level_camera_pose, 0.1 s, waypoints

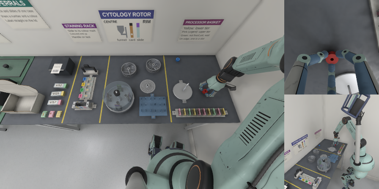R 428 648 315, 0 100 0, -85 0 -53, 25, tips 0 -18 146, 17 10 146, -21 12 146. Base. Head 17 66. Camera 671, 0 91 41, 100 0 0
R607662329500600500415500447025t500500500i500500500m500500500 B500500500 E500500

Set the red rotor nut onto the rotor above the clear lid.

R607653329500600500415500447010t500506497i491495496m508496496 B499500500 E499498
